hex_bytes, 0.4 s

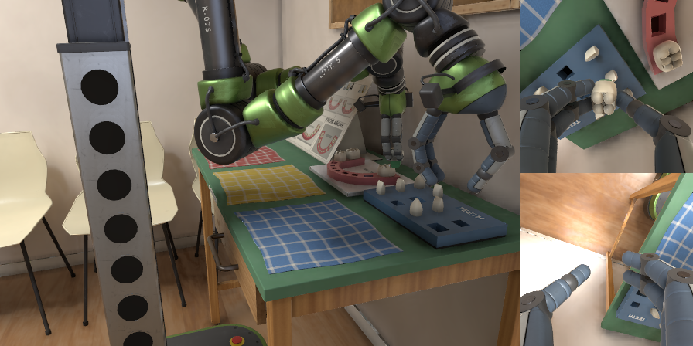R 251 174 509, 0 100 0, -66 0 75, 35, tips 0 -26 145, 12 25 146, -12 26 146. L 303 244 903, 10 99 -4, 45 0 89, 19, tips 0 17 144, 12 -20 145, -12 -19 146. Base. Camera 1147, -1 30 95, 100 4 0

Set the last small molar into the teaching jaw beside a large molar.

800800800800800800B97800800800800800800800800800A1EA3184B7C580854DF68800800800800800800800800800800800800
